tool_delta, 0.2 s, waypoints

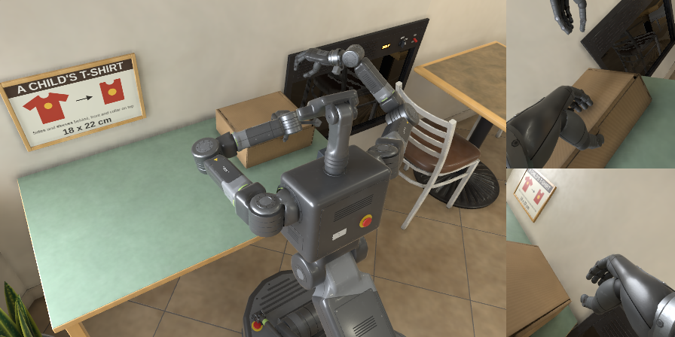R 236 886 1446, -43 87 25, -79 -50 36, 31, tips 15 24 124, 21 70 125, 4 70 125, -13 71 122, -27 72 109. L 168 1034 1242, -2 97 26, 9 26 -96, 63, tips 15 -8 125, 21 -86 125, 4 -85 125, -13 -86 122, -28 -88 110. Base. Camera 1157, 3 71 70, 100 -4 0

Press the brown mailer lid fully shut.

R500500500500500500501t500500500i500500500m500499500r500500500l500500500 L500501504500500500499t500500500i500500500m499500500r500500500l500500500 B500500500
